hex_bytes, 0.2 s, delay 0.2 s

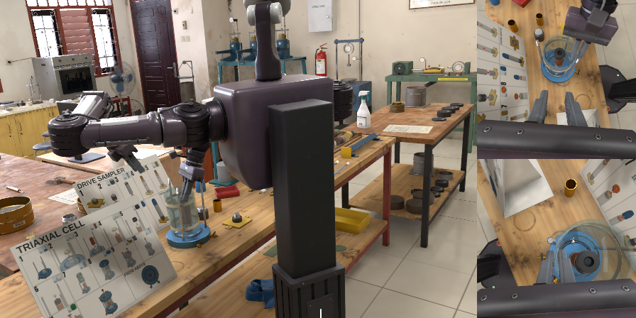R -241 567 1480, -34 92 -20, -53 -1 85, 7. L -382 429 1431, 37 86 34, 67 0 -74, 27. Base. Camera 759, -2 28 96, 100 8 0

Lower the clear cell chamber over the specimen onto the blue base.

7F77F67F5800800800FFC806807805800800800C20800800800
